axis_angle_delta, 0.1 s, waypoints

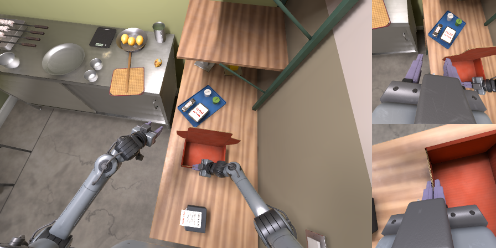R 326 -31 66, 2 62 -79, 100 -4 0, 6. L 444 194 381, 68 -18 -71, -26 -97 0, 50. Base. Camera 215 9 1078, 36 6 -93, 16 -99 0

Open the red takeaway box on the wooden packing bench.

right position: 1.2 -0.4 -0.3; rotation: 0.00 0.00 -1.00 9.5; gripper: 0.0
left position: 0.0 0.0 0.0; rotation: -0.40 0.68 0.62 0.8
